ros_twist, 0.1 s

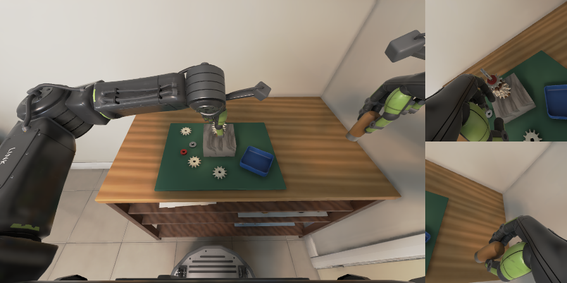R 369 -360 1109, 0 1 -100, 91 -41 0, 19, tips 15 28 124, 24 65 126, 6 60 124, -10 43 56, -22 42 51. L 451 -28 1015, 0 -11 -99, -100 0 0, 18, tips 17 -24 106, 17 -69 108, 6 -43 74, -10 -40 66, -21 -39 60. Base. Head 0 49. Camera 100 -2 1351, 66 0 -75, 0 -100 0

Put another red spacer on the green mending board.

right_twist: {linear: {x: 0.000, y: 0.000, z: 0.000}, angular: {x: 0.00, y: 0.00, z: 0.00}}
right_gripper: {position: 0.004}
right_thumb: {thumb_x: 0.000, thumb_y: 0.000, thumb_z: 0.000}
right_index: {index_x: 0.000, index_y: 0.000, index_z: 0.000}
right_middle: {middle_x: 0.000, middle_y: 0.000, middle_z: 0.000}
right_ring: {ring_x: 0.000, ring_y: 0.000, ring_z: 0.000}
right_little: {little_x: 0.000, little_y: 0.000, little_z: 0.000}
left_twist: {linear: {x: 0.203, y: 0.004, z: 0.090}, angular: {x: -0.04, y: 0.00, z: 0.00}}
left_gripper: {position: 0.017}
left_thumb: {thumb_x: 0.000, thumb_y: 0.000, thumb_z: 0.000}
left_index: {index_x: -0.003, index_y: -0.016, index_z: 0.004}
left_middle: {middle_x: 0.000, middle_y: 0.000, middle_z: 0.009}
left_ring: {ring_x: 0.000, ring_y: 0.000, ring_z: 0.000}
left_little: {little_x: 0.000, little_y: 0.000, little_z: 0.000}
cmd_vel: {linear: {x: 0.000, y: 0.000}, angular: {z: 0.00}}
head: {pan: 0.00, tilt: 0.00}
